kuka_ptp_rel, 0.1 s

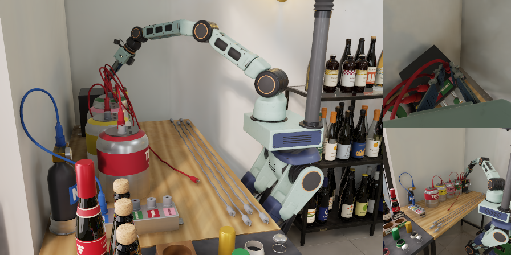R joints 48 53 7 46 8 43 -21, 654 -548 253, 57 -30 -77, -48 -88 -1, 17. Torso joints 325. Base. Camera 671 1325 551, -22 -93 -29, -97 23 0

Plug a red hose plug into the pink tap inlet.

PTP_REL {A1 -0.29, A2 0.89, A3 -0.36, A4 -1.07, A5 -0.31, A6 0.64, A7 0.26}
GRIP(9.0)
